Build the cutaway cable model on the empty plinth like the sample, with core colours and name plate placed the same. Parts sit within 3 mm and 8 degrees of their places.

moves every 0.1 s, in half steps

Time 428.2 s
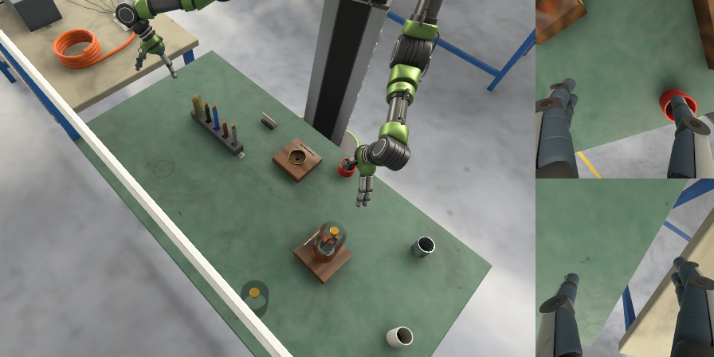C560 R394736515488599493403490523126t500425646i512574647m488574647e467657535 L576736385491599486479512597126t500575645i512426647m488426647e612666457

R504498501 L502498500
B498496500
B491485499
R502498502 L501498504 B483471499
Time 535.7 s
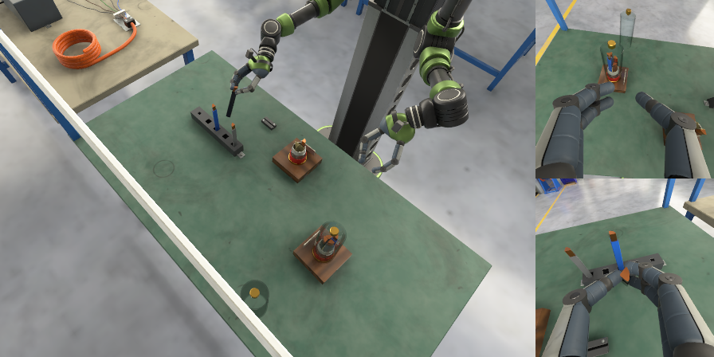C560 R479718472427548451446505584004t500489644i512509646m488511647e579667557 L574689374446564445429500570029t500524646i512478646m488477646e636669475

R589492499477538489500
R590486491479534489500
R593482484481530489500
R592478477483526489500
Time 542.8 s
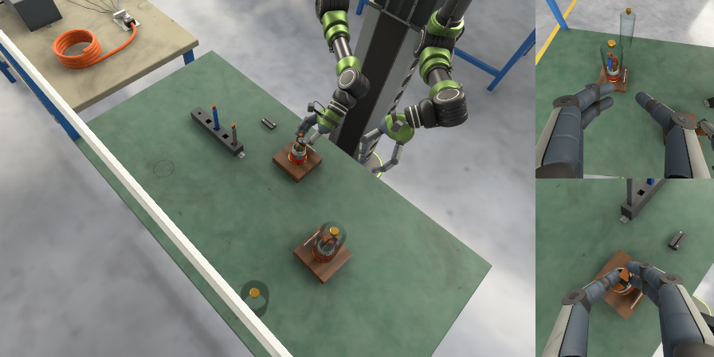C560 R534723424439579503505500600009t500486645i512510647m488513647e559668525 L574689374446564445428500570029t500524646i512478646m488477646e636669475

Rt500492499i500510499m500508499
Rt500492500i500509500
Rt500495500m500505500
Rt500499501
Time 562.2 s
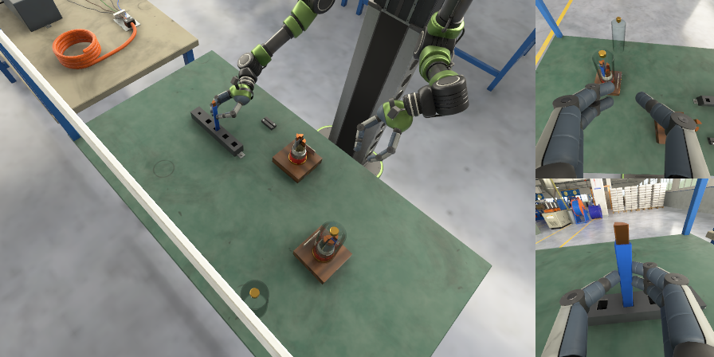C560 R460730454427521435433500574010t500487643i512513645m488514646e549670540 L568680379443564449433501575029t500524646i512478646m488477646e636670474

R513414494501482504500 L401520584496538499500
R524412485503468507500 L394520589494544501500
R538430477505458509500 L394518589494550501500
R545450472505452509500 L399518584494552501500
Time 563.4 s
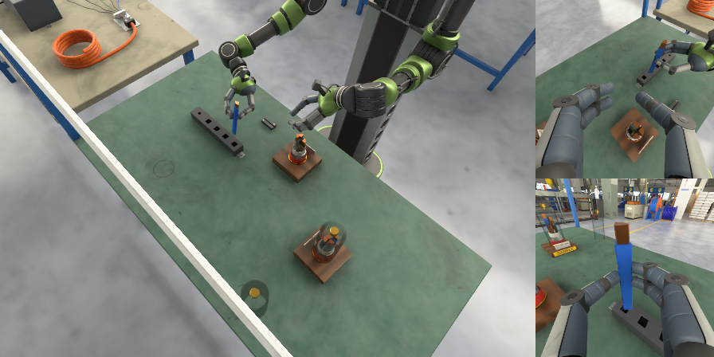C560 R480717440485522404402485512010t500487643i512513645m488514646e541668536 L523690415421561499507510599029t500524646i512478646m488477646e628670459

R556520460505448509500 L411542566494554501500
R561524456505448509500 L412554564496550499500
R568530451506448511500t500527485i500476488m500474487 L426558552496542499500
R572536448506450511500 L444556536496532499500
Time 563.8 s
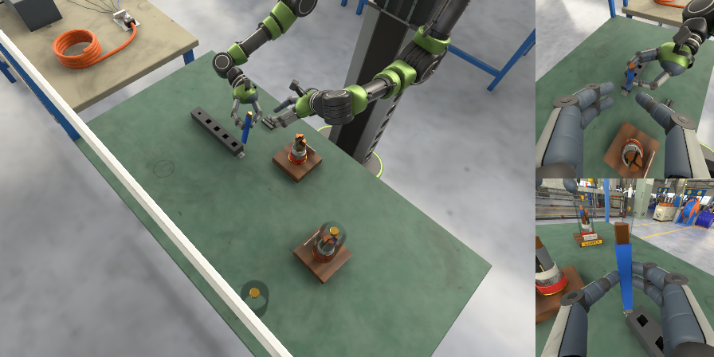C560 R489722433511524404403480484010t500487643i512513645m488514646e532665528 L510698425423562518533513594029t500524646i512478646m488477646e617668451

R568536453505458509500 L467546521498522500500
R558530462505466507500 L482534510498514500500
R540518476 L493522503
R524508489502488502500 L498512502
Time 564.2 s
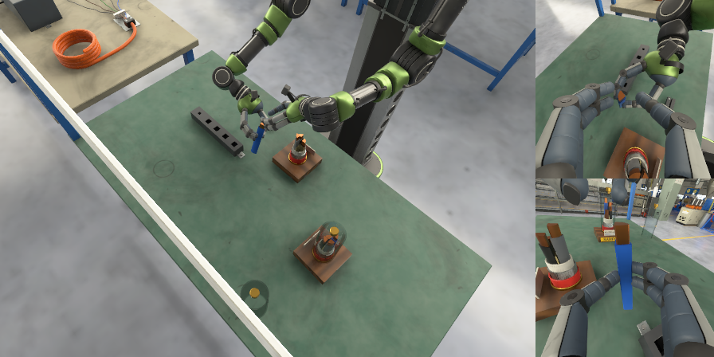C560 R498727427526527407408477467010t500487643i512513645m488514646e524660519 L506704427425562524540514591029t500524646i512478646m488477646e611666449

hold
L502502502
hold
hold
R502498500
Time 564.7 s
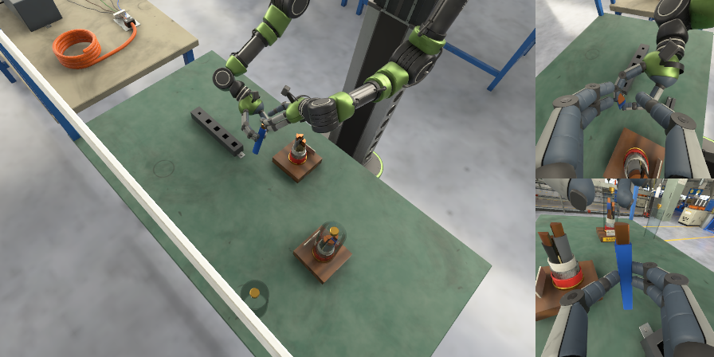C560 R499727427527527408409477466010t500487643i512513645m488514646e524660518 L506704427425562524540514590029t500524646i512478646m488477646e611666448

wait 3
L504498501
hold
hold
Rt500526486 L498510498500500498500
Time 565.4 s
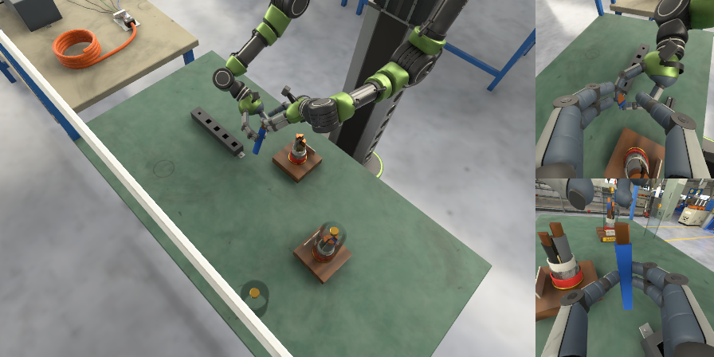C560 R499727427527527408409477466010t500487643i512513645m488514646e523660517 L506704427425562524540514591029t500524646i512478646m488477646e611666448

L493524495503500494500
L489536494
L488538496
L492538499500500498500
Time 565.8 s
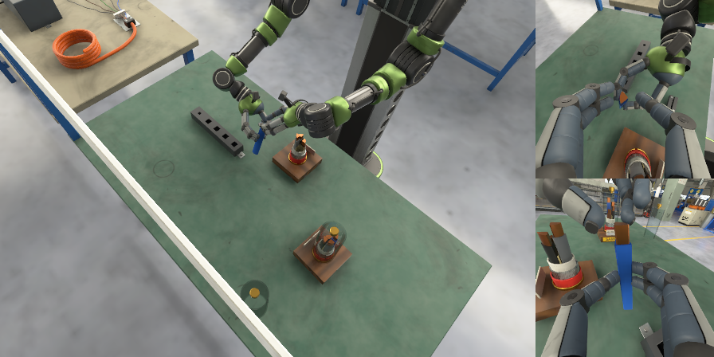C560 R499727427527527408409477466010t500487643i512513645m488514646e523660517 L505709426427564525541512591029t500524646i512478646m488477646e608665447

L494532501
L498522502
L500510502
hold
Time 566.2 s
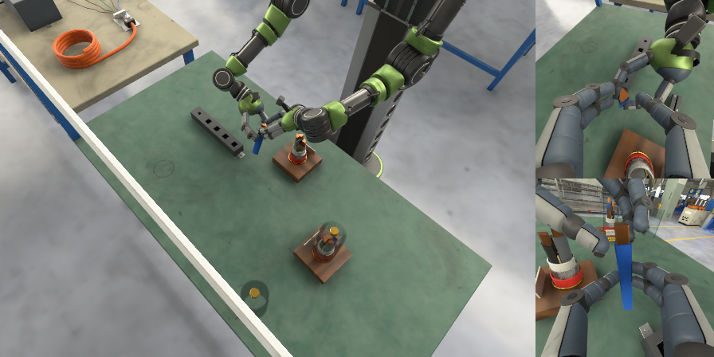C560 R499727427527527408409477466010t500487643i512513645m488514646e524660518 L504713426427564525541512591029t500524646i512478646m488477646e607664446

L502500500t500495500i500504500m500504500
Lt500494500i500505500
Lm500504500
Lt500494500i500505500m500504500
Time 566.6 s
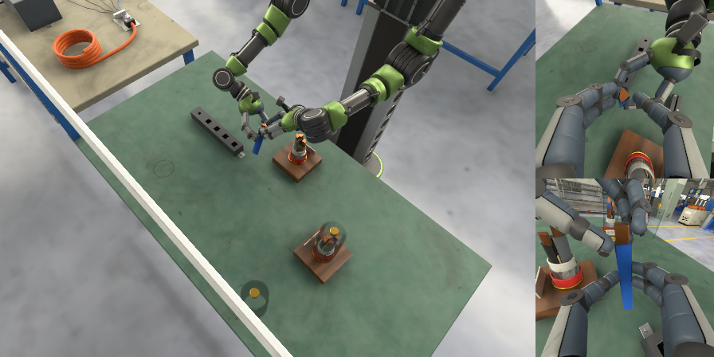C560 R499727427527527408409477466010t500487643i512513645m488514646e523660518 L504714426427564524541512591022t500520646i512481646m488480646e607664446

Lt500494500i500505500m500504500
Lt500494500i500505500m500504500
Ri500475487 Lt500494500i500505500m500504500
Lt500494500i500505500m500504500
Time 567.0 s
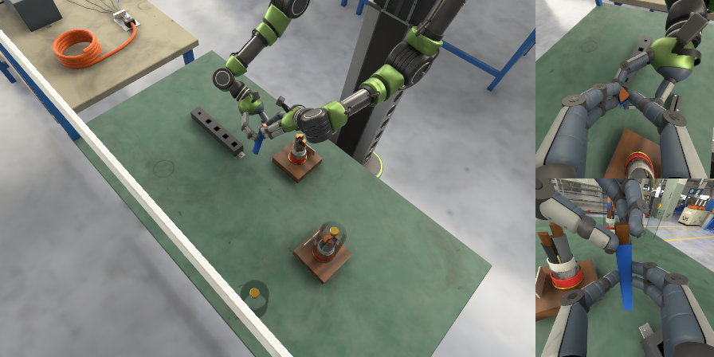C560 R499727427527527408409477466010t500487643i512513645m488514646e523660518 L504714426427564524541512591010t500513646i512487647m488485646e607664446

Lt500500499i500505500m500504500
Lt500492496i500505498m500504498
Lt500480489i500514493m500514494
Lt500469481i500522488m500522489
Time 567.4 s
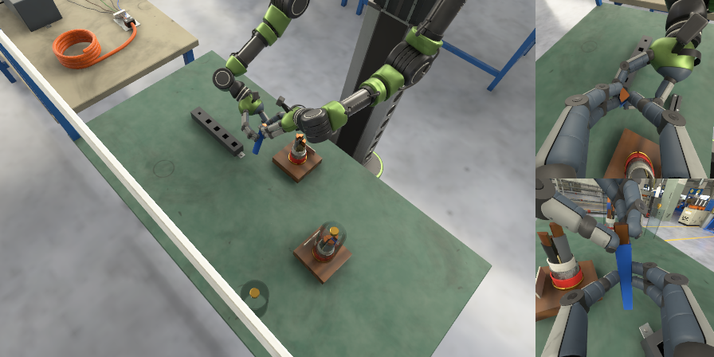C560 R499727427527527408409477466010t500487644i512513645m488514646e523660517 L504714426427564524541511591006t500511645i512489646m488487646e607664446

Lt500470481i500522488m500523489
Lt500477487i500518491m500518492
Lt500479489i500517492
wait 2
Rt500514494i500487494m500486494
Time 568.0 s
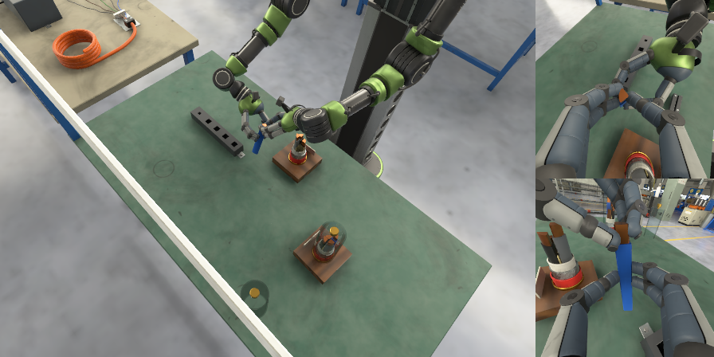C560 R499727427527527408409477466010t500487644i512513645m488514646e524660518 L504714426427564524540512591005t500510644i512489646m488487646e607664446

Rt500499500i500499500m500499500
Rt500499500i500501500m500501500
Rt500498500i500503500m500503500
Rt500498500i500504500m500504500
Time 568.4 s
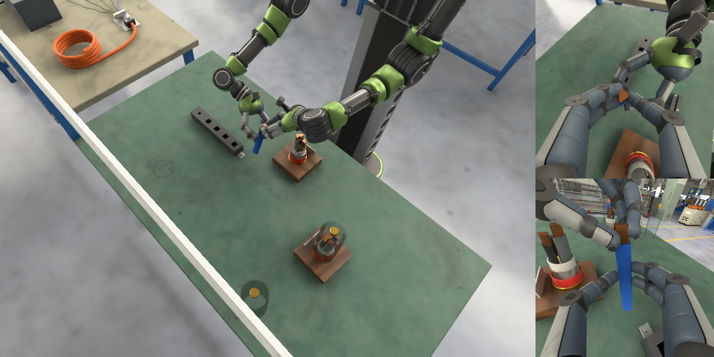C560 R499727427527527408409477466015t500484644i512516646m488516646e524660518 L504714425427564524541512591005t500510644i512489646m488487646e607664446

Rt500494500i500507500m500507500
Rt500492501
Rt500494501i500505501
Ri500503501
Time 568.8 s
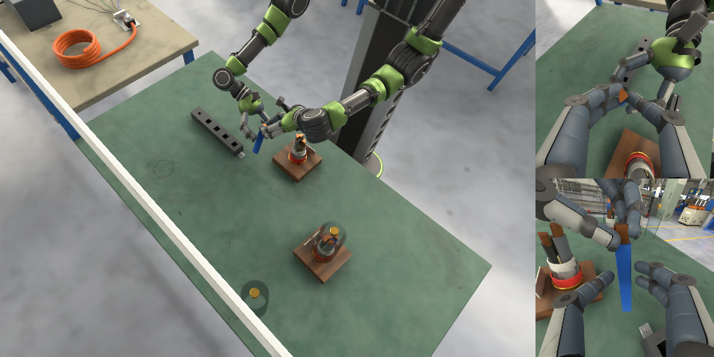C560 R499727427527527408409477466029t500476645i512522646m488522646e524660518 L504714426427564524541511591005t500510644i512489646m488487646e607664446

Rm500502501
R498496512 L508492501498498500500
R494490527i500501500 L516482502498494500500
R489486545 L528462504498486498500
R488482555 L538434506497476495500
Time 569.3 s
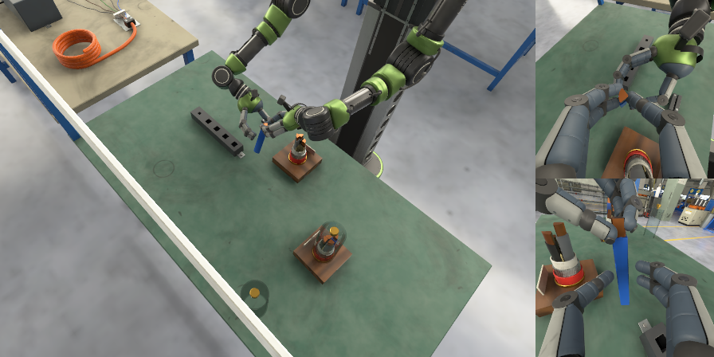C560 R498726430527527408409477466030t500476645i512523647m488524647e525661520 L505712425427565522538512592005t500510644i512489646m488487646e609665448

R488484551t500499500 L546410507497468495500
R493488533 L549394507497460495500
L551392510499456496500t500476487i500520490m500521490
L553398510501454494500t500474485i500523488m500523489
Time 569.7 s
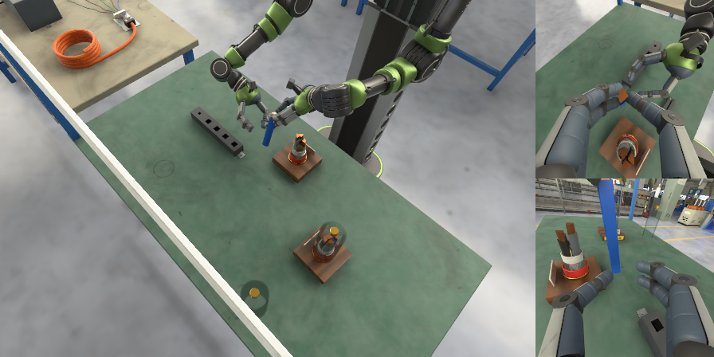C560 R496725436527527408409477466031t500475645i512523647m488524647e527663524 L512698426426567506520513597005t500510644i512489646m488487646e620669455

R502498502 L555406512505454493500t500471482i500525486m500525487
L556414514507454493500
L562422517511454494500
L570426520513454494500
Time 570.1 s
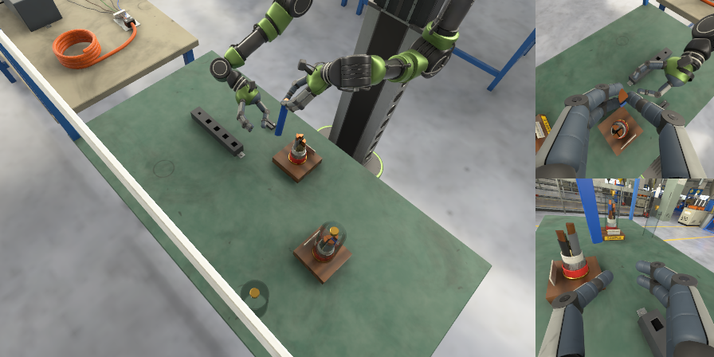C560 R496725436527527408409477466031t500475645i512523647m488524647e527663524 L520684427430570490496510599004t500509644i512489646m488487646e629670461

L579430524513456494500
L589432525513458492500
R502498500 L587442525513464492500
L578454522513470494500
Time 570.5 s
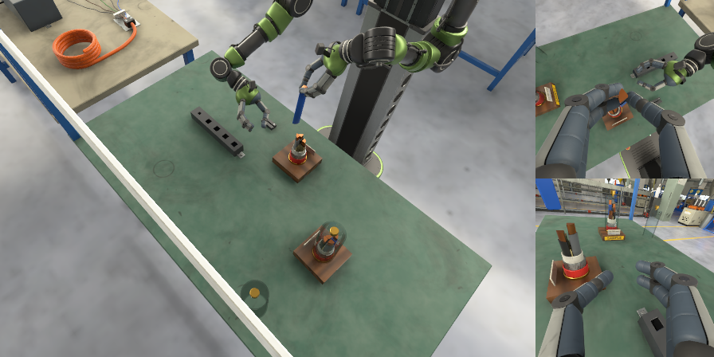C560 R496724436527527408409477466031t500475645i512523647m488524647e527663524 L533674431436574480474503596004t500509644i512489646m488487646e638670468

L556468514509478495500
L533482509
L516490504
hold
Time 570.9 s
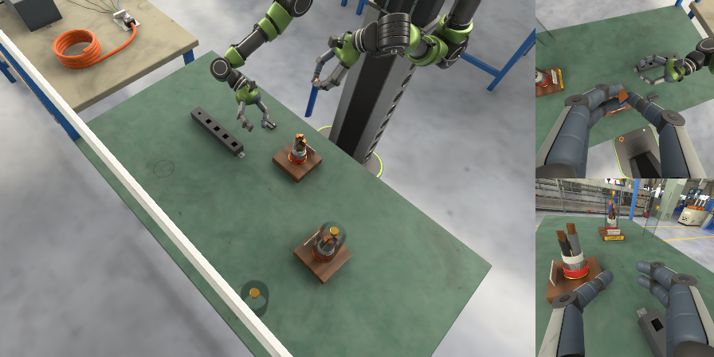C560 R496724436527527408409477466031t500475645i512523647m488524647e527663524 L540670432440576477465500593004t500509644i512489646m488487646e642669471

hold
hold
hold
Lt500472483m500526486 B501503497
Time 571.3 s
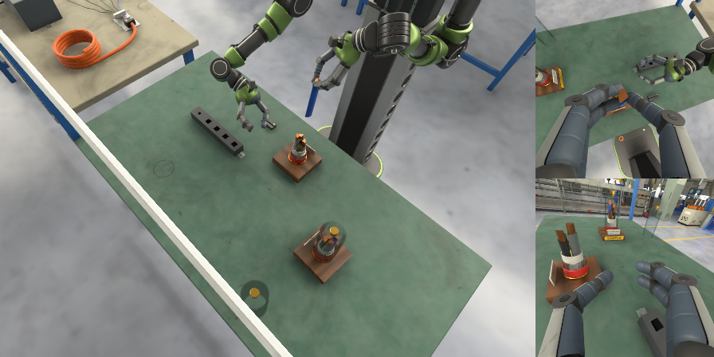C560 R496724436527527408409477466031t500475645i512523647m488524647e527663524 L540670432440577477464500593004t500509644i512489646m488487646e643669471

B503512488
B505526474
B508539461
B511550450
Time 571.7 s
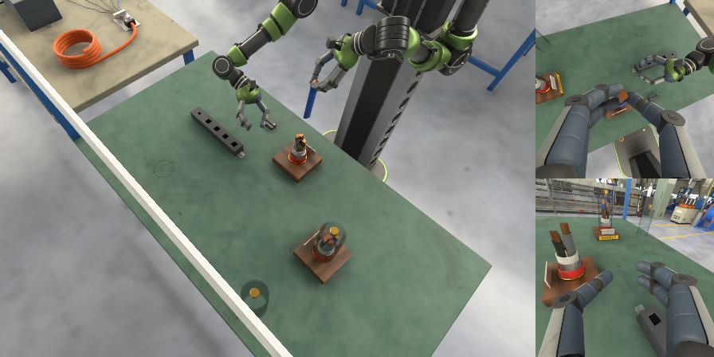C560 R495725437521526406407477472031t500475645i512523647m488524647e532663521 L538670431439577481471501596004t500509644i512490646m488487646e644669461

B513558442
B514562438
B514562437
B514558440
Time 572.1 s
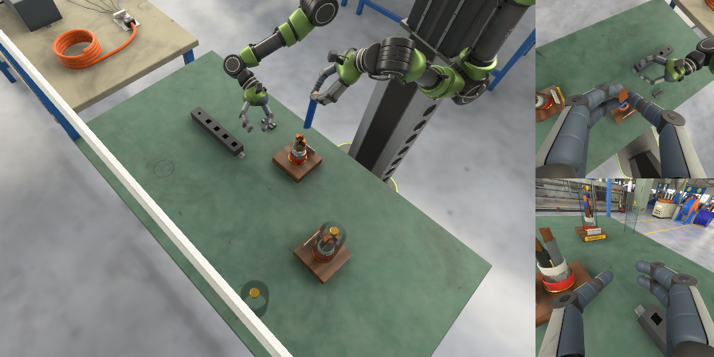C560 R496724434503527404403477491031t500475645i512523647m488524647e546663512 L538670418436576494490500599004t500509644i512490646m488487646e646669434

B512552446
L499498508 B510543456
B507531468
B504518481
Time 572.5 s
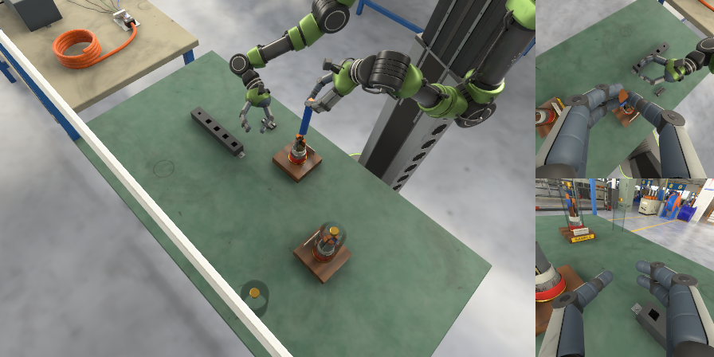C560 R495725433491527404403477502031t500475645i512523647m488524647e555663504 L534670413436577501501500600004t500509644i512490646m488487646e644669413

hold
hold
hold
hold
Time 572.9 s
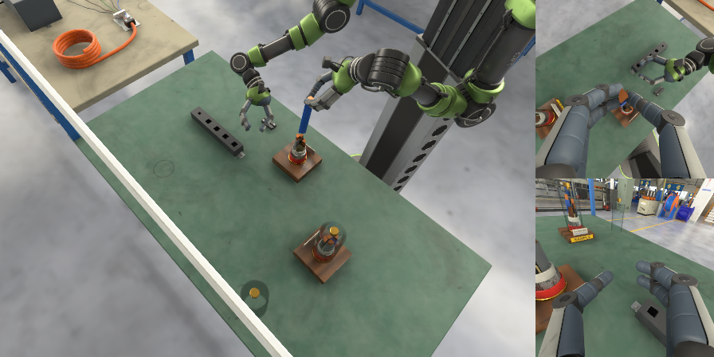C560 R495724435491527404403477503031t500475645i512523647m488524647e556663504 L534670415436577501502500600004t500509644i512490646m488487646e644669411

hold
hold
Lt500472484i500525486
hold
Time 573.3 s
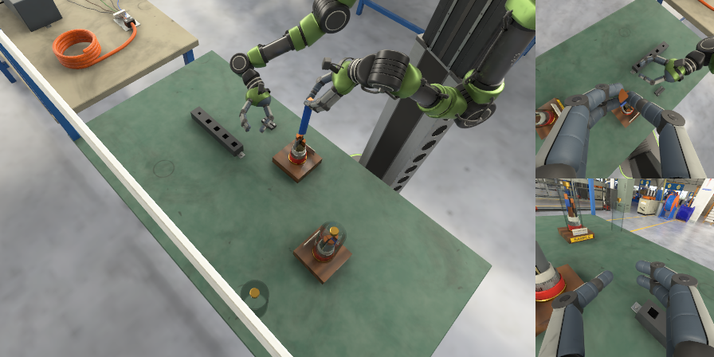C560 R495724433491527404403477503031t500475645i512523647m488524647e556663504 L534670413436577501502500600004t500509644i512490646m488487646e644669411

hold
hold
hold
hold
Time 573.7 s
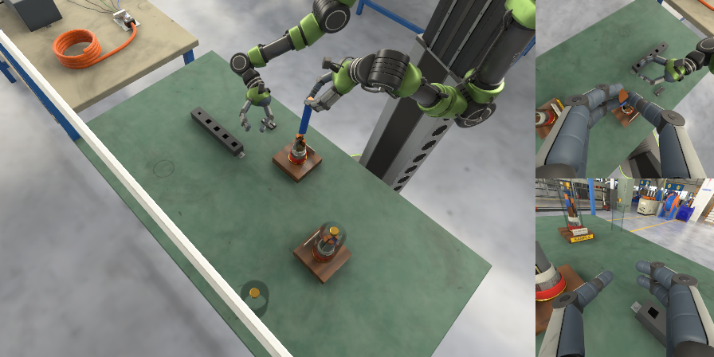C560 R495724434491527404403477503031t500475645i512523647m488524647e556663504 L534670414436577501502500600004t500509644i512490646m488487646e644669411

hold
R502480498 L504514501
R502462500 L504534503498500500500
R504444501 L505564507496502499500
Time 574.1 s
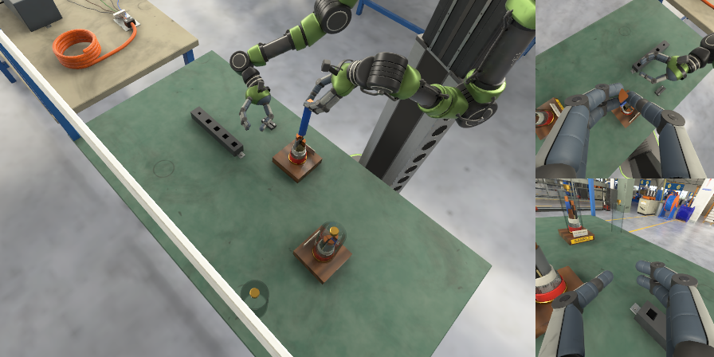C560 R494721434491527404403477503031t500475645i512523647m488524647e558663504 L534673414436577501502500600004t500509644i512490646m488487646e645669411

R504438503 L507586509494502499500
R504452501 L503596507498502500500
L500594500502500500500
R502488500 L499578496504498501500
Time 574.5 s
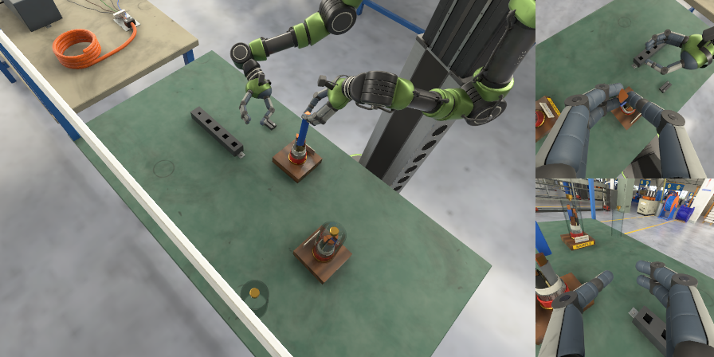C560 R495715434491527404403477503031t500475645i512523647m488524647e562665505 L534686415436577501503502600004t500510644i512490646m488487646e650668412

L499560494
L501538496
L502524498
L502514500t500473485
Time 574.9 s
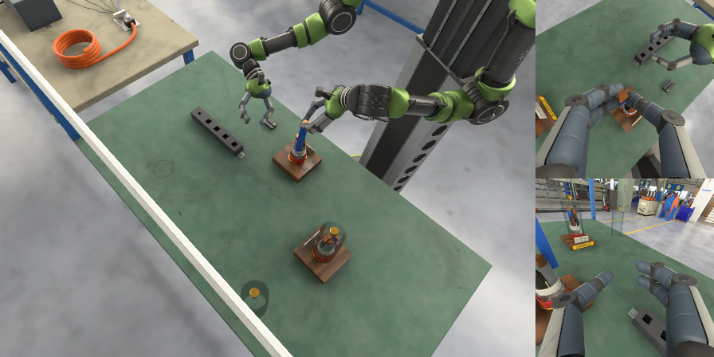C560 R495714434491527404403477503031t500475645i512523647m488524647e562665505 L534694414436577501502500600004t500510644i512490646m488487646e652668413

R504498501
L502504500
hold
L502500500
hold
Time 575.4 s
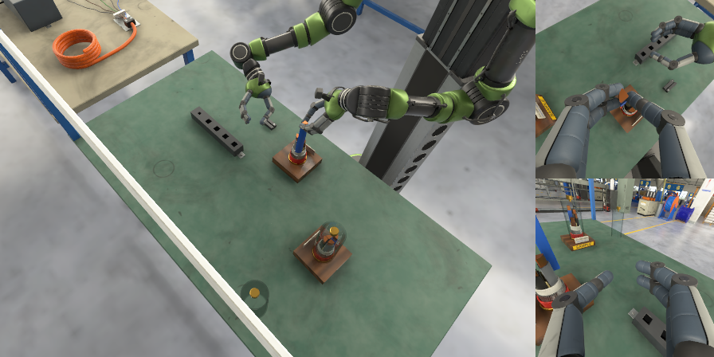C560 R495714434491527404403477503031t500475645i512523647m488524647e562665505 L534695414436577501502500600004t500510644i512490646m488487646e652668413

hold
L504500511502498498500
L505502519503496496500
L506502525
L504504527503498496500
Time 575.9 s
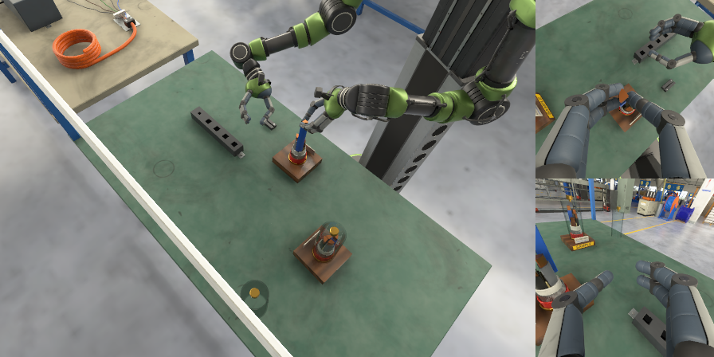C560 R495714434491527404403477503031t500475645i512523647m488524647e562665505 L534696416437578501501499600004t500510644i512490646m488487646e653668412

L505506523
L502512516
L503516509
L504518503
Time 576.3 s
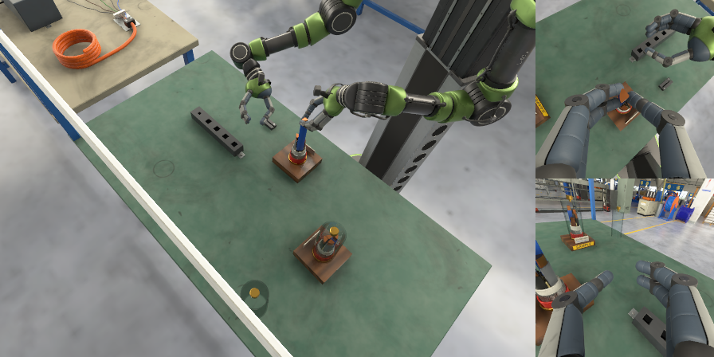C560 R495714434491527404403477503031t500475645i512523647m488524647e562665505 L534698419438578501500499600004t500510645i512490646m488487645e653668412

L502514500
hold
hold
L502498500
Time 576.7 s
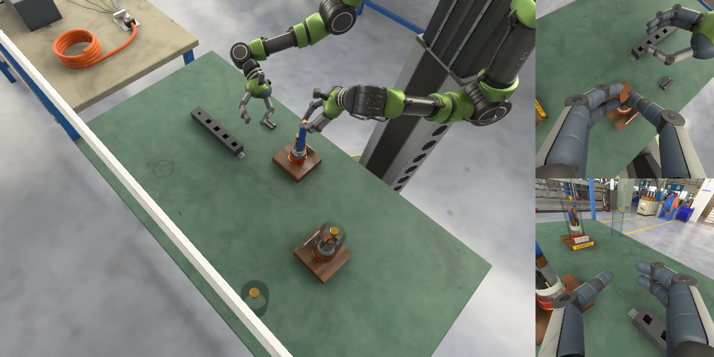C560 R495714434491527404403477503031t500475645i512523647m488524647e562665505 L534700419438579501500499600004t500510645i512490646m488488645e654668412

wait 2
L502510500
L502524498
L504542499
L504554499
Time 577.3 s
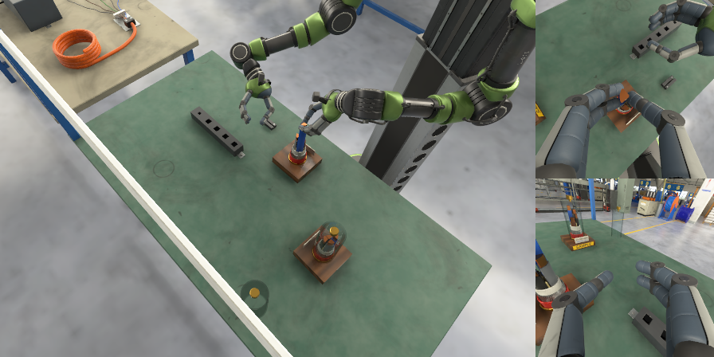C560 R495714434491527404403477503031t500475645i512523647m488524647e562665505 L534704418438578501500499600004t500510645i512490646m488488645e654668412

L502560500
L502562500
L502554500
L504542501
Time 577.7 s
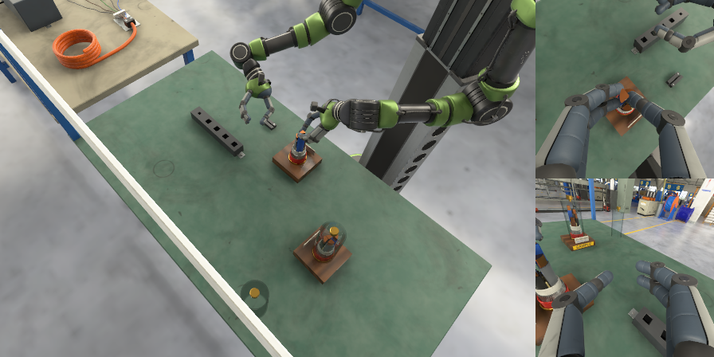C560 R495714434491527404403477503031t500475645i512523647m488524647e562665505 L534713418438578501500499600004t500510645i512490646m488488645e654668412

L504526501
hold
hold
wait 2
Lt500486494i500513494m500514494
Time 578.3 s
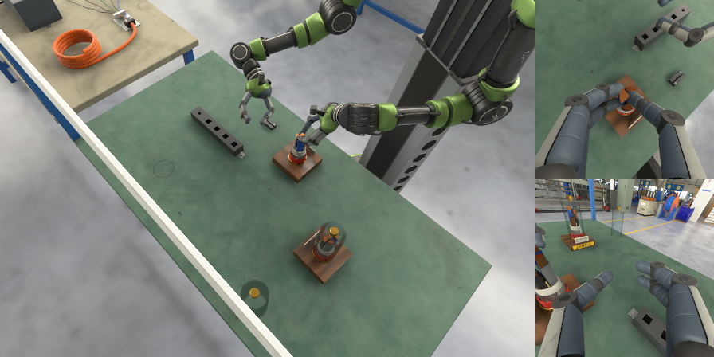C560 R495714434491527404403477503031t500475645i512523647m488524647e562665505 L534716418438578501500499600004t500510645i512490646m488488645e654668412

Lt500501500i500501500m500501500
Lt500501500i500499500m500499500
Lt500502500i500497500m500497500
L502498502t500502499i500496499m500496499
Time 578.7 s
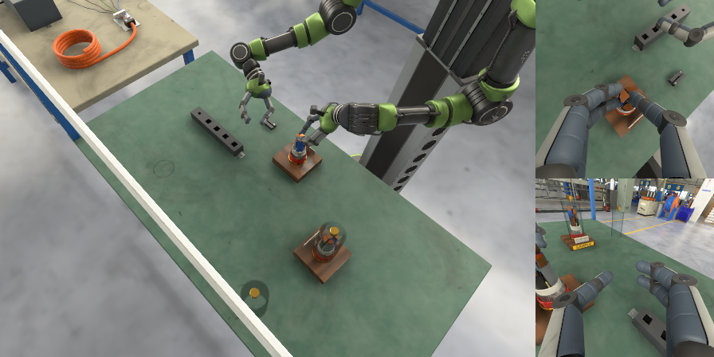C560 R495714434491527404403477503031t500475645i512523647m488524647e562665505 L534716418438578501500499600009t500513645i512488646m488486646e654668412

Lt500508500i500493500m500492500
Lt500508500i500493500
L502500500m500497501
Li500497501
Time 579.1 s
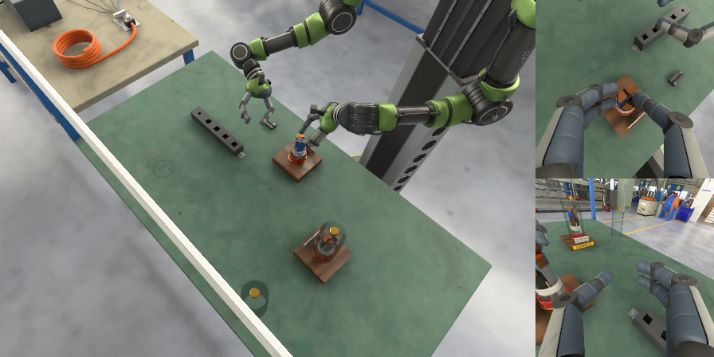C560 R495714434491527404403477503031t500475645i512523647m488524647e562665505 L534716419438578501500499600023t500520645i512481646m488479646e654668412

hold
L504488501
L506468501
L509450495500496500500t500509500i500491500m500491500
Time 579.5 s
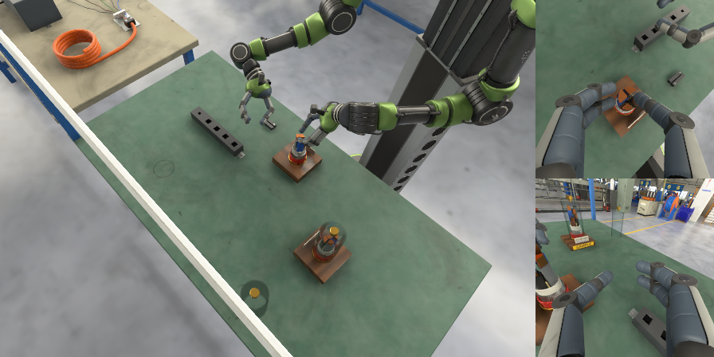C560 R495714434491527404403477503031t500475645i512523647m488524647e562665505 L534714419438578501500499600024t500521645i512480647m488480646e655667412

L510442485500492502500t500517500i500483499m500483500
L504446460500486502500t500524500i500476499m500475500
L493454424498482502500t500527500i500472500m500472500
L478462392497476504500
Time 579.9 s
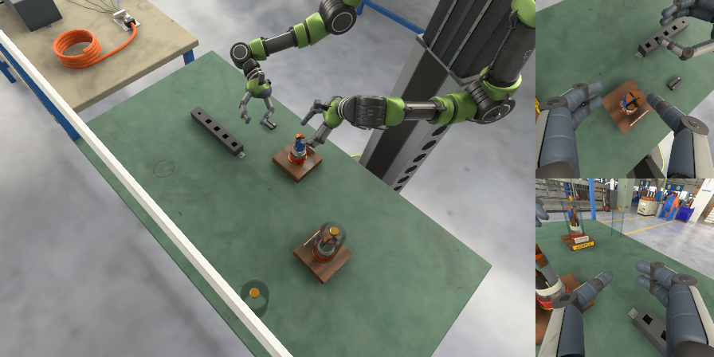C560 R495714434491527404403477503031t500475645i512523647m488524647e562665505 L535706414437578498495499600069t500544646i512458647m488458647e656667413

L469470370497474504500i500488500
L464476359497472504500
L463480355497472504500
L461484355497472504500
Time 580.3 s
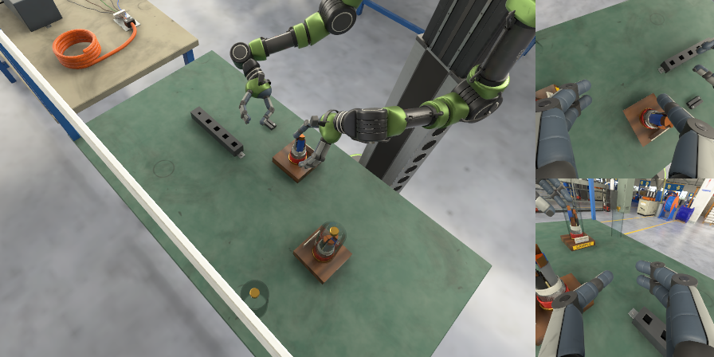C560 R495714434491527404403477503031t500475645i512523647m488524647e562665505 L529702393437577488481499598092t500555645i512446647m488446647e647669415

L461486355497470506500
L461488355495470505500
L459488354495468505500
L459490354495468505500
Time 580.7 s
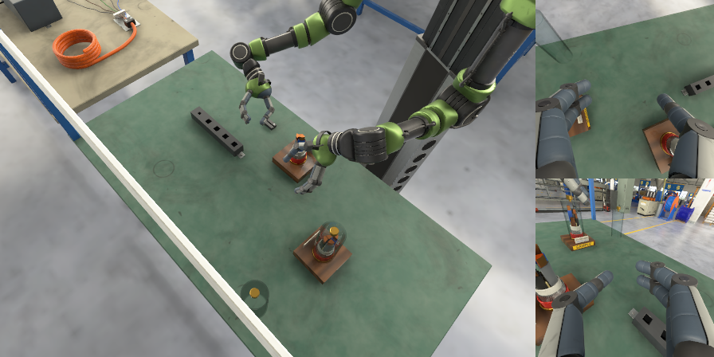C560 R495714434491527404403477503031t500475645i512523647m488524647e562665505 L523700370438575477466500594092t500555645i512446647m488446646e636670411

L457492354495468505500
L457494356495468505500
L457496356493468507500
L457498356493468507500
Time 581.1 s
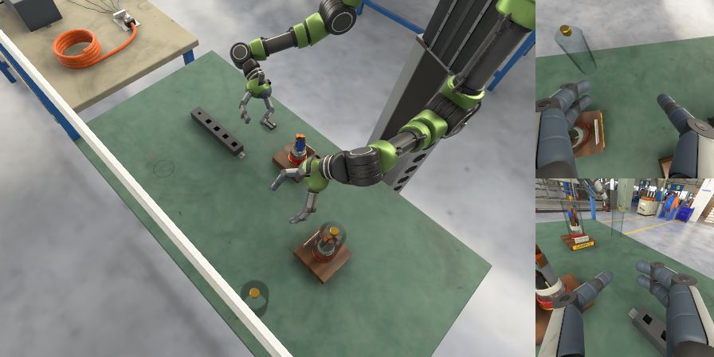C560 R495714434491527404403477503031t500475645i512523647m488524647e562665505 L515699347440572466450501587092t500555645i512446647m488446646e626670403

L457500356493470507500
L455502356495470507500
L455504356495472507500
L454508360495472507500
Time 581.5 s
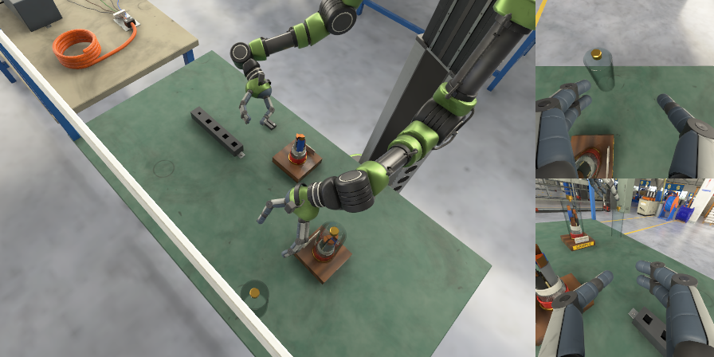C560 R495714434491527404403477503031t500475645i512523647m488524647e562665505 L509700327444570455439501579092t500555645i512446647m488446646e615667393

L455514364495472507500
L459518379495476507500
L468522402495478505500
L476522432495484505500
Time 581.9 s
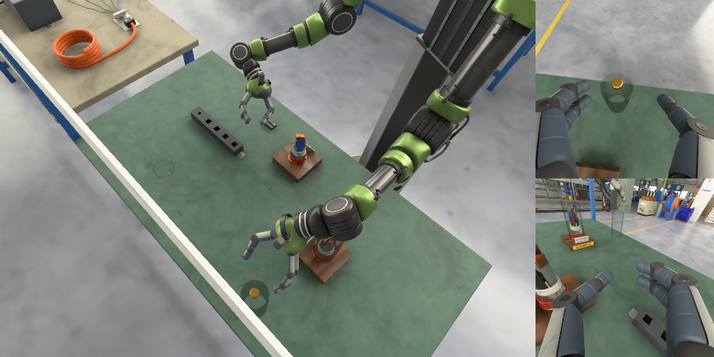C560 R495714434491527404403477503031t500475645i512523647m488524647e562665505 L502702305448566446428500570092t500555645i512446647m488446646e605662382

L486520457495488503500
L491514476497492504500
L498510490498494502500
L499506496
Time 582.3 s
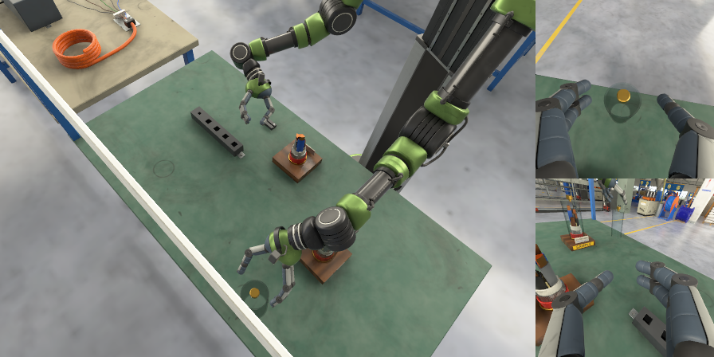C560 R495714434491527404403477503031t500475645i512523647m488524647e562665505 L499706297450564441423500564092t500555645i512446647m488446646e602660379

hold
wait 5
L501498504
hold
hold
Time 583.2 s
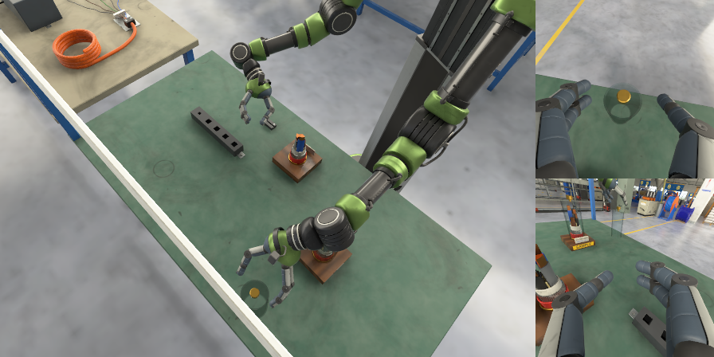C560 R495714434491527404403477503031t500475645i512523647m488524647e562665505 L499706297451564441423500564092t500555645i512446647m488446646e602660379

L498512500
L497528495
L493544493
L493554493
